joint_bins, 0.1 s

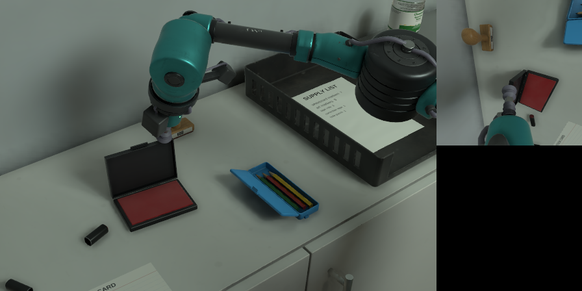R joints 141 39 -107 40 -95 82 -59, 647 -388 88, 23 -31 -92, -82 45 -35, 40. Torso joints 261. Camera 447 377 667, 12 -79 -60, -99 -16 1

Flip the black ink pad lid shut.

122 118 133 99 137 136 109 255 128
